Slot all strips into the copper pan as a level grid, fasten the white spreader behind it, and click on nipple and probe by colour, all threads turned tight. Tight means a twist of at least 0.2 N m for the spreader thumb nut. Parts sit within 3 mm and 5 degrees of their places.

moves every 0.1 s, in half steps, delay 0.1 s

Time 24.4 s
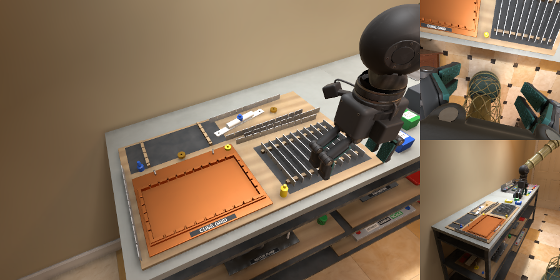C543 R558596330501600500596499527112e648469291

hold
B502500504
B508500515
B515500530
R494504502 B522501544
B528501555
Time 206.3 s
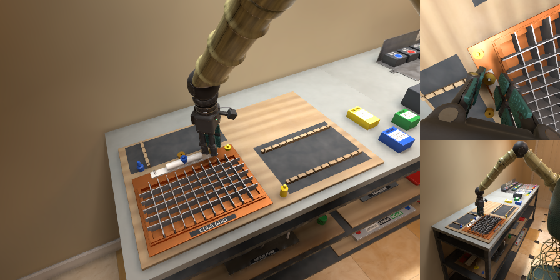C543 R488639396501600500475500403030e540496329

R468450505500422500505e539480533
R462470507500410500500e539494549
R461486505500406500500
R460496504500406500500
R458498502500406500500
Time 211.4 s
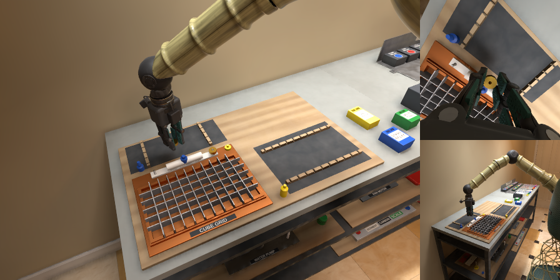C543 R458632395501600501555499584023e558514366

R481498479500396500500e513530533
R483502478500396500500
R483500478500396500500
R481500477498394501500
R481500477498396501500e506536526
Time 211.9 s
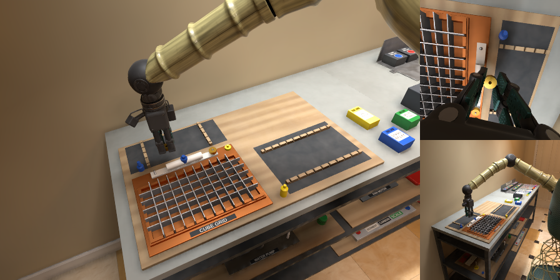C543 R453632390501600501469499595023e560520372

R483502478500396500500e504538525
R483500478500396500500e501536520
R483500478500396500500e498534517
R483500478500396500500e496532514
R483500478500396500500e494532512
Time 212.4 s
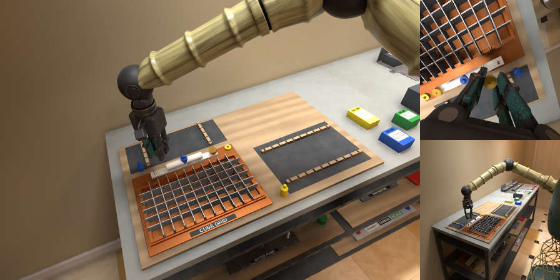C543 R448632383501600501401501516023e560531379

R481504479498396501500e494534512
R482510481498400501500e490536510
R485520481500408500500e489538509
R489530486500432500500
R493534491500460500500
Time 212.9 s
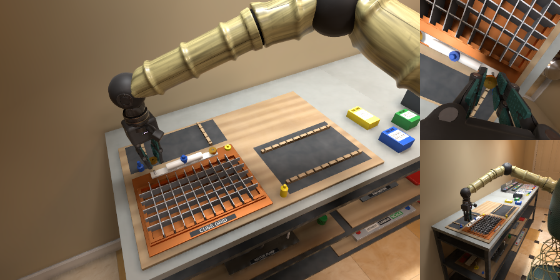C543 R443636378501600500424501435023e557541381

R498522497
R500508497500496500500
hold
hold
R500502500
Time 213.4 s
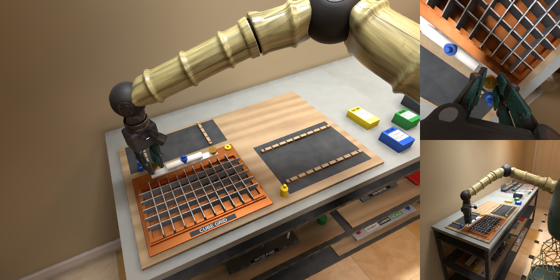C543 R443639378501600500429501430023e556543381

R497504500
R499506498
R499508498
R500510500
R500510500
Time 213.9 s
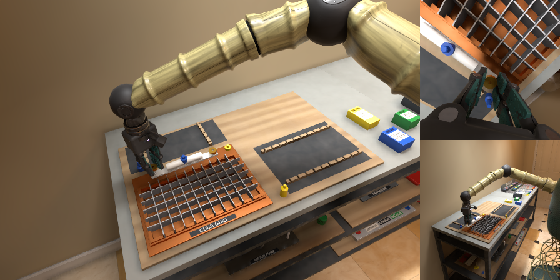C543 R443641378501600500429501430023e556544381

R500506500
hold
hold
R500506500
R500512500
R502512499
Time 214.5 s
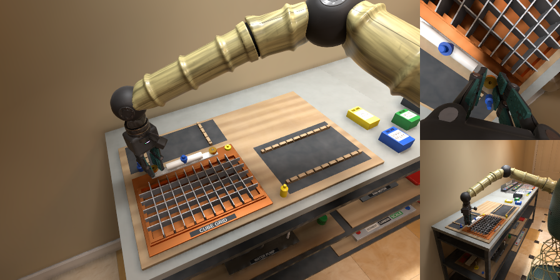C543 R443643378501600500429501430023e555545381

R502510499501506502500
R500506500501544502500e499496498
R500502500500584500500
R500502500500602500500
R500502500500604500500e491472482
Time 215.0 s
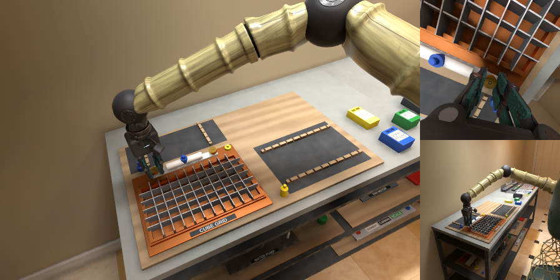C543 R443645378500600500406500465023e554541379

R500502500500604500500
R500502500500604500500e487474480
R499502498499608498500
R499502498499610498500
R499502498500610500500e482470471
